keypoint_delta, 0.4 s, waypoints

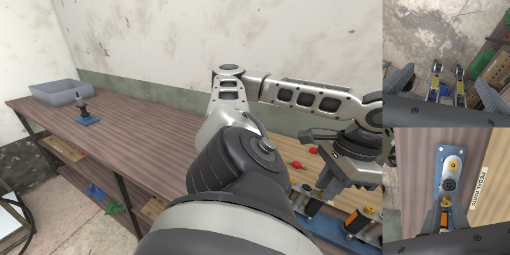R 323 322 238, 0 100 0, 19 0 98, 20. L -426 100 -84, 0 100 0, 27 0 96, 110. Base. Head -74 32. Camera 457, 0 52 85, 100 0 0

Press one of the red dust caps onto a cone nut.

R511482525512500494488500504 B500500500 E501500
